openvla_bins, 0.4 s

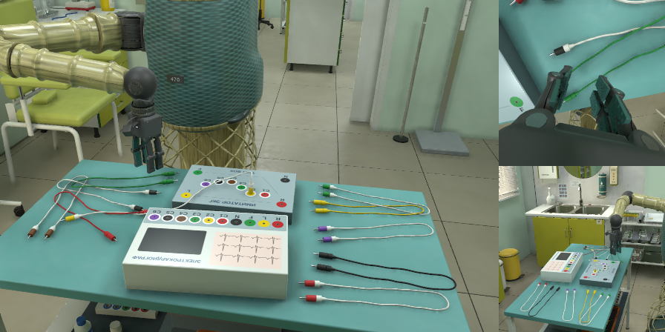R -288 -12 1251, -2 88 48, -77 -32 56, 44. Camera 664, 2 -88 -48

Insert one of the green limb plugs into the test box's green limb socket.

142 120 143 126 203 168 100
